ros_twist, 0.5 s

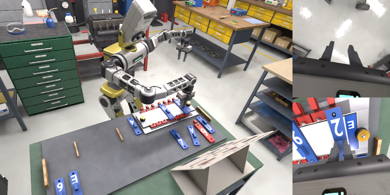R 480 9 68, -1 0 -100, 50 87 0, 13. L 275 399 184, 0 0 -100, -100 10 0, 40. Base. Camera 712 -917 860, -38 68 -63, 84 53 7

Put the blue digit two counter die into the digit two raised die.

right_twist: {linear: {x: -0.001, y: -0.001, z: -0.007}, angular: {x: 0.00, y: -0.01, z: 0.00}}
right_gripper: {position: 0.023}
left_twist: {linear: {x: 0.000, y: 0.000, z: 0.000}, angular: {x: 0.00, y: 0.00, z: 0.00}}
left_gripper: {position: 0.040}
cmd_vel: {linear: {x: 0.000, y: 0.000}, angular: {z: 0.000}}
